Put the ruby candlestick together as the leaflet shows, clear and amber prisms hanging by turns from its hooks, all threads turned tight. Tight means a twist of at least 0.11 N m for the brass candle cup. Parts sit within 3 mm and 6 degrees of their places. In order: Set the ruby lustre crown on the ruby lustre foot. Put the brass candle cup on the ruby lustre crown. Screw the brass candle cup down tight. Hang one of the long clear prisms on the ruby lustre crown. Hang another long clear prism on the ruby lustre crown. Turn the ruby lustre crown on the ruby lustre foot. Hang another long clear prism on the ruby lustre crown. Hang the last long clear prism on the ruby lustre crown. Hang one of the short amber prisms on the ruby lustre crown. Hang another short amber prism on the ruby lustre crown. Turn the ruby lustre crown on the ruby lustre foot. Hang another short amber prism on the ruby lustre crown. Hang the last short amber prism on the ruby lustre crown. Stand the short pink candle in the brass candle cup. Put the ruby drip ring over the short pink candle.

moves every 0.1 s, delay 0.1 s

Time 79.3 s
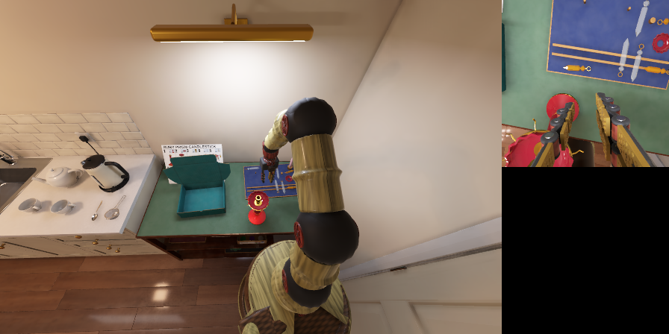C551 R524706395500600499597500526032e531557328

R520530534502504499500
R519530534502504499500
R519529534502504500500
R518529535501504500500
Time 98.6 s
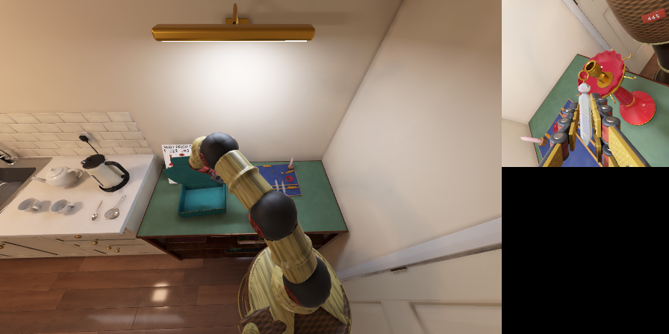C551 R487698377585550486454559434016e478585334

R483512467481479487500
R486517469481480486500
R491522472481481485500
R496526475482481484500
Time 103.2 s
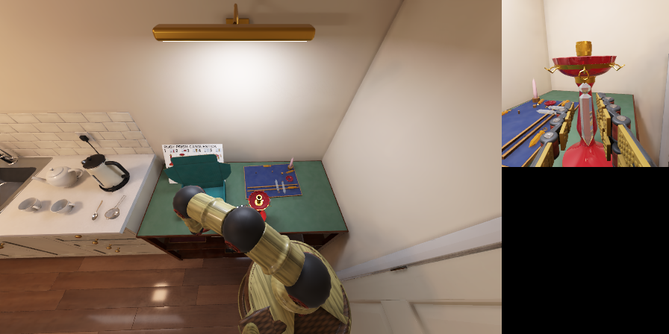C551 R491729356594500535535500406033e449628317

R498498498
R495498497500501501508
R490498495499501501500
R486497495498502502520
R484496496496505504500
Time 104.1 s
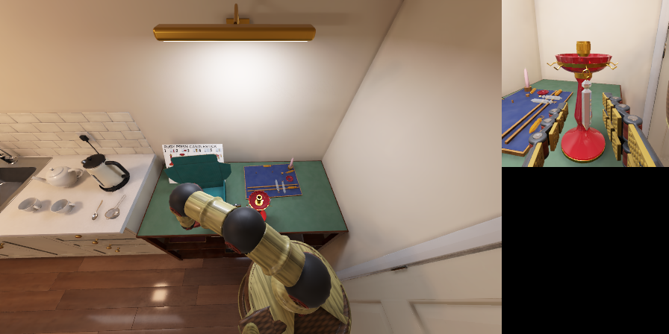C551 R482727355596512524525494403056e449621318

R497486507490514517527
R498486507490513518500
R499485507491513518522
R501484507493512518500
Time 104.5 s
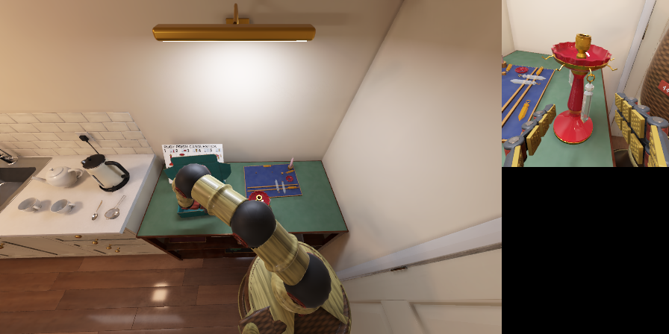C551 R480722357593538501508482402091e458605325

R503484507494512519522
R506483506495512521500
R508482506497511521523
R510481505499510521500
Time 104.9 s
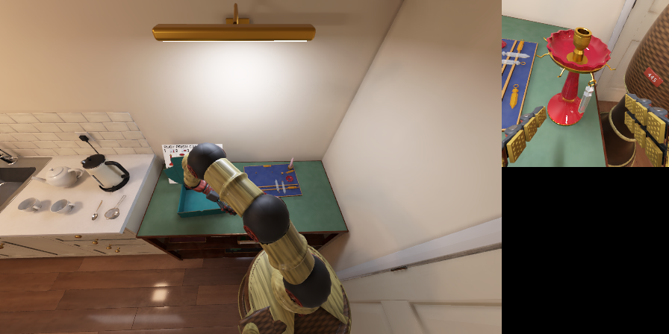C551 R481716360577561481497474404115e472588330

R512482504501510521500
R516482504503510521500
R519481504505510521500
R523481503508509521500
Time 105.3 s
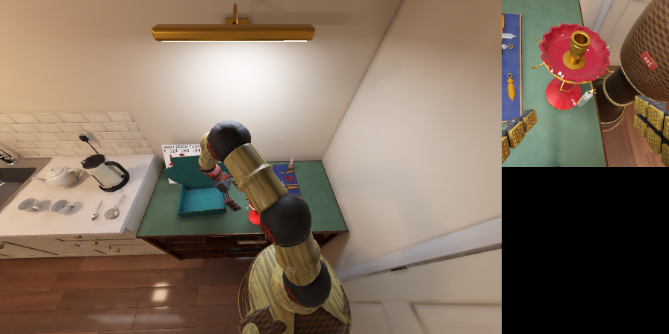C551 R485709362551582473492473404131e489570329

R527482501510509520500
R532483499511509519500
R535484499513508517500
R534487499513507514500
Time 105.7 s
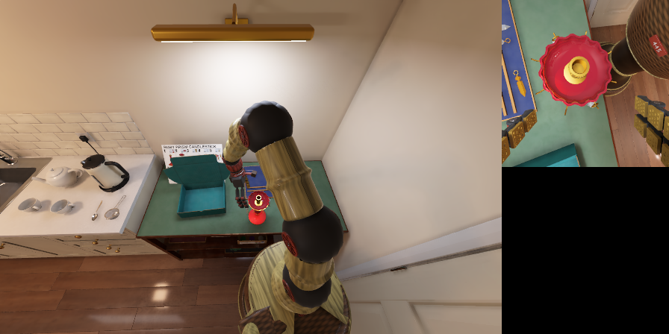C551 R496702363520596481485484402131e510553319

R530490498512507511500
R523493498509505507500
R515495499506503504500
R507498499503501502500
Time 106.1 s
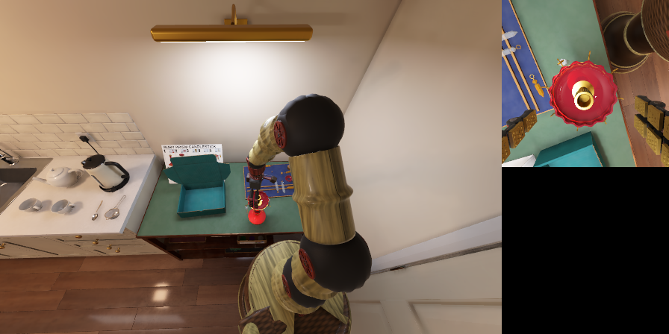C551 R508698363501600497477498403131e524544307

hold
hold
R501498499
R502499499
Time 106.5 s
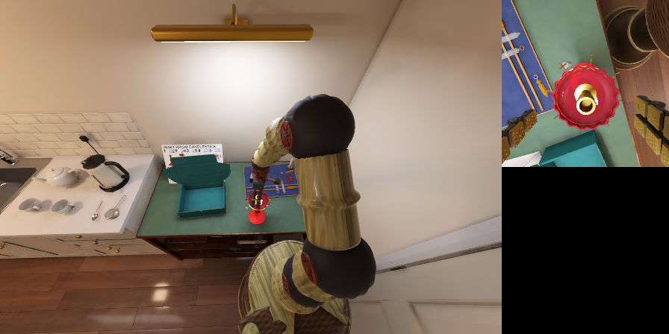C551 R510698363500600500476500403131e526543305

R502504499
R501510499
R501517499
R502521499
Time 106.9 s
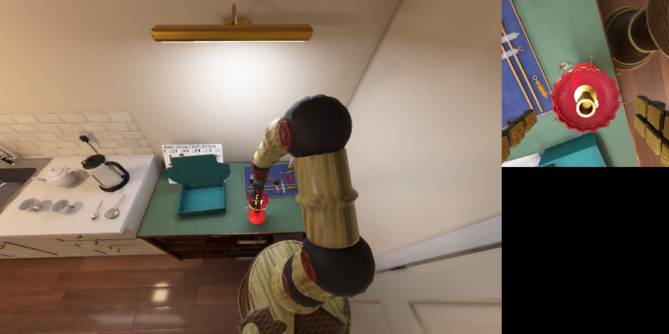C551 R510700363500600500477500403131e525544307

R502520499
R502516499
R502511498
R502506498
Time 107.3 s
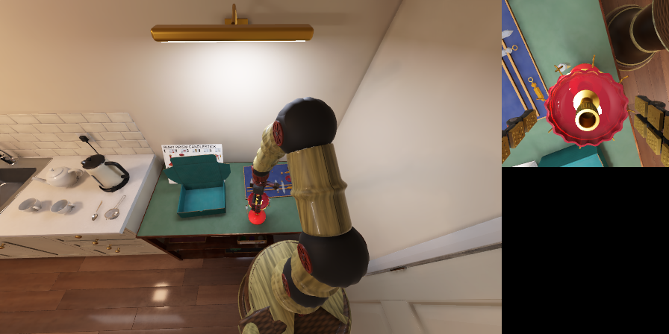C551 R510708363500600500477500403131e524549313

R501502499
hold
hold
R500498500500500500474
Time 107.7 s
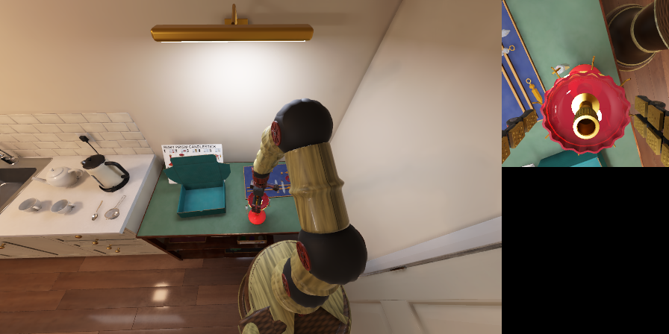C551 R510711363500600500477500403131e523550315

hold
R501498499
hold
hold
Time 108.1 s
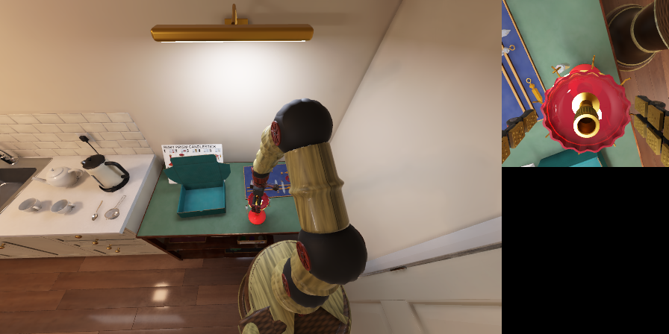C551 R510711363500600500477500403131e523550315

hold
hold
hold
hold
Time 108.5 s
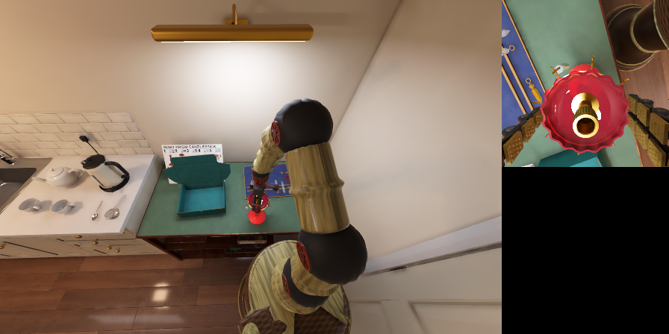C551 R510711363500600500476500403115e523550315

hold
hold
hold
R501498500501503500500
R501498500501507500500
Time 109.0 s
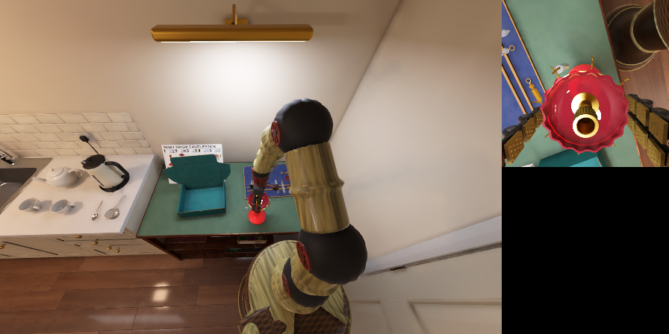C551 R510711363500600500476500403114e523550315

R501498500500513500500
R501498500500517500500
R501498499500521500500
R501498498500526500500
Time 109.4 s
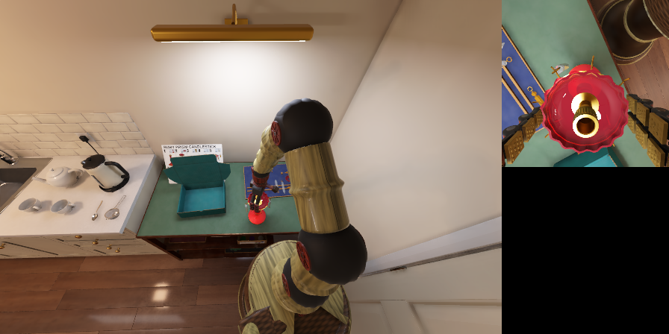C551 R510711363500600500458500409114e523550315

R501498498500532499500
R501498499500537499500
R501498500501541500500
R502498500501543499500
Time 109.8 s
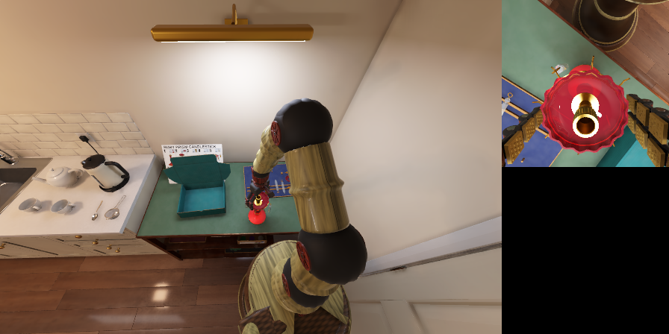C551 R510711363500600499420499440114e523550315

R502498500500542499500
R502498500500538499500
R501498499500533499500
R501498499500529499500
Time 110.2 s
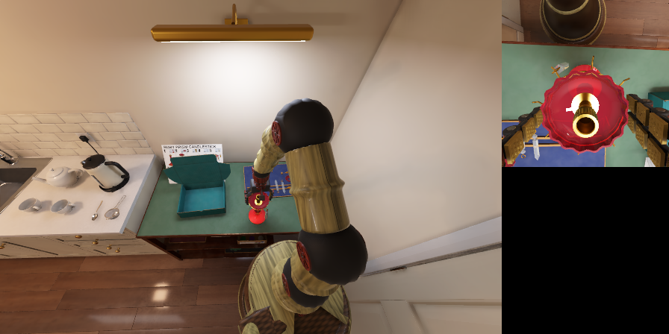C551 R510711363499600500400499495114e524550315

R501498499500524499500
R502498499500519499500
R502498499500513499500
R502498499500509499500
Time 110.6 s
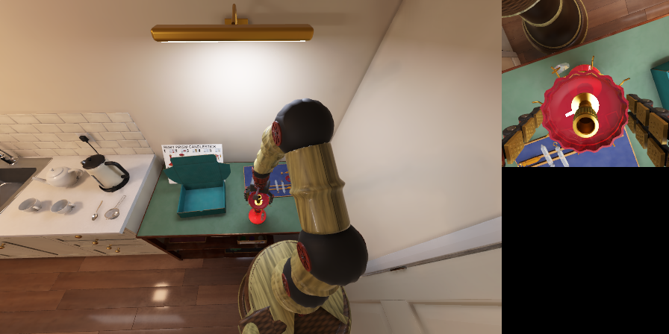C551 R510711363499600500404499528114e524550314

hold
R501498499499503499500
hold
hold
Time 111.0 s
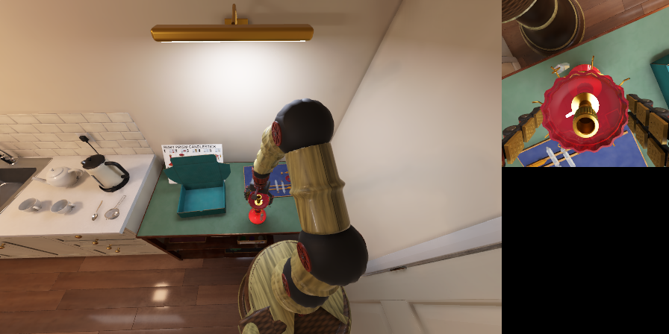C551 R510711363499600501406499533114e524550314

hold
R501498499499501499518
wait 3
R501498499
hold
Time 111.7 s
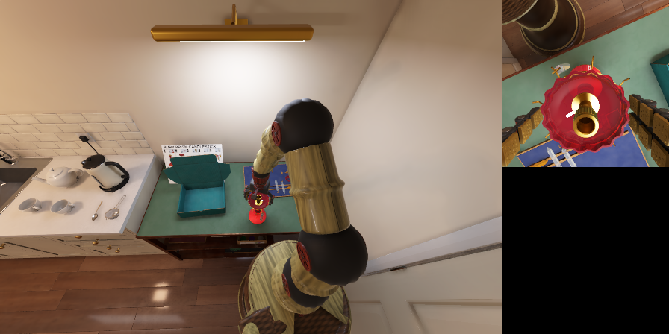C551 R510711363500600500406500534123e523550315

hold
hold
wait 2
R501494499
R502489499501500500488
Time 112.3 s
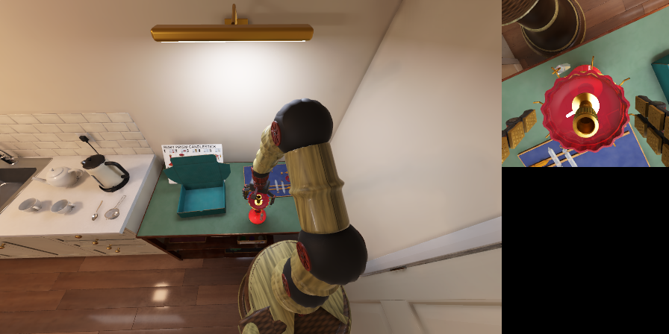C551 R510711363500600500406500534132e523550315

R503483501501502500500
R506479503500506500470
R513479510499513500500
R521484517499520500460
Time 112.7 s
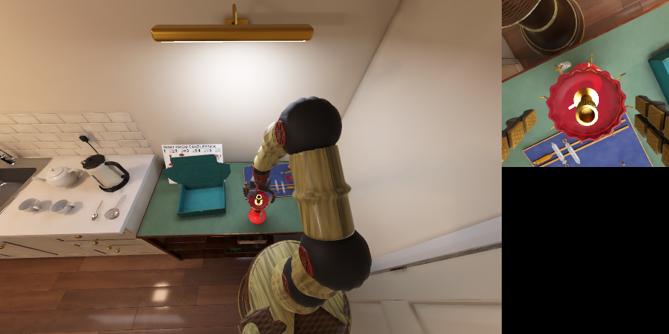C551 R511704364500600501407500538132e525547310

R529492526500530500460
R535501531500537500460
R537508532500540500460
R536514532500541499460
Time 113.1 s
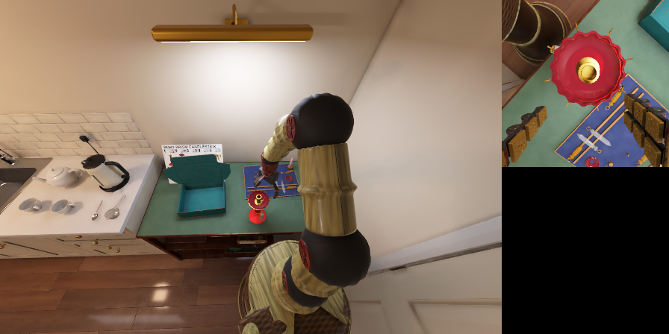C551 R522701374499600500431500572105e531547314

R533518531500542499460
R531522531501542499460
R529525530501541499460
R527528529501541499460
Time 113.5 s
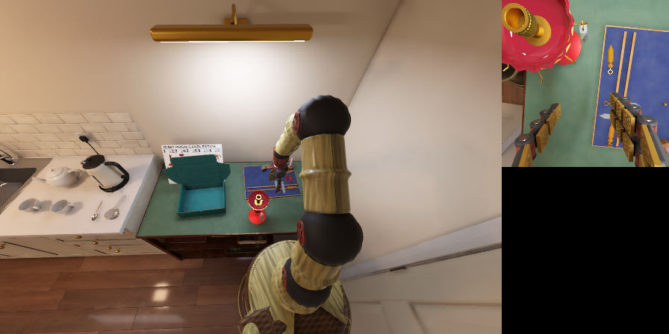C551 R537709388499600499487501599068e537555327

R525531528501542499467
R523533526501542499500
R521534525501542499500
R519534524501542498500
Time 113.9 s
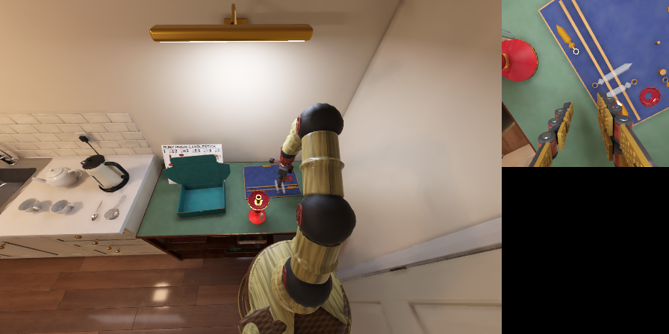C551 R548723400499600499548501588032e543568340

R516535522501542498500
R514535520501541499500
R512531518501537499500
R510526515502532499500
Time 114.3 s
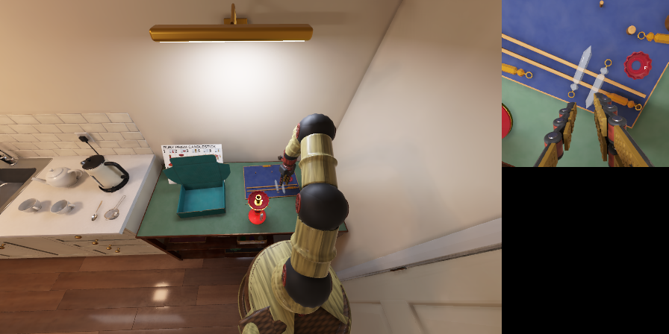C551 R556738410500600499590501543026e548584351

R506518510502523499500
R503511505501515499500
R501504502501507500500
R499500499501502500500
